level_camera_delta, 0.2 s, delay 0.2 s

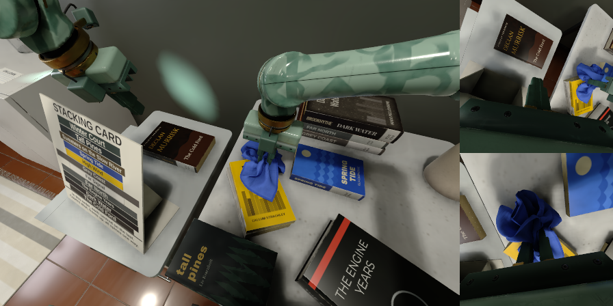R 87 372 278, 0 100 1, 93 0 -36, 11. L -193 247 315, 25 93 26, 96 -20 -19, 0. Base. Head 9 52. Camera 1191, 0 78 62, 100 0 0

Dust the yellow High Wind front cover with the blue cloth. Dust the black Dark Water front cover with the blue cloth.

R507460502501500500495 L500500500
